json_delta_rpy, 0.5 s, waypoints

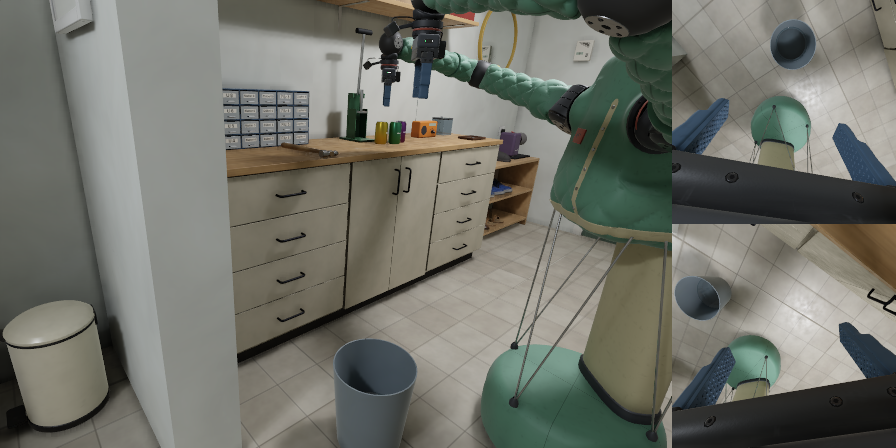R 681 -464 1086, 0 0 -100, 0 -100 0, 110. L 631 117 1129, 0 0 -100, 0 -100 0, 110. Camera 756 1096 1132, 6 -94 -33, -100 -8 4

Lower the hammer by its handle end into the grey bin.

{"right": {"position": {"x": 57.3, "y": -25.7, "z": -17.6}, "rotation": {"roll": -2.0, "pitch": -6.0, "yaw": -5.3}, "grip": 0.91}, "left": {"position": {"x": 0.1, "y": -0.3, "z": -0.1}}}
